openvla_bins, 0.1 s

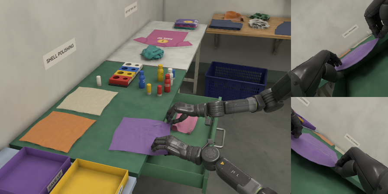R 111 113 1307, -62 60 50, -76 -63 -18, 0, tips 15 36 125, 21 48 125, 4 47 125, -13 47 122, -27 49 109. L 61 219 1159, -65 41 64, 60 79 10, 18, tips 16 -36 122, 21 -67 125, 4 -70 125, -13 -74 121, -28 -71 109. Base. Camera 1553, -1 -87 -50

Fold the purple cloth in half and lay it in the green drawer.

128 128 128 128 128 128 0 128 128 128 128 128 128 128 128 128 128 128 128 128 128 128 128 128 127 128 128 128 71 128 133 129 128 127 129 128 128 128 128 130 128 128 127 128 128 128 128
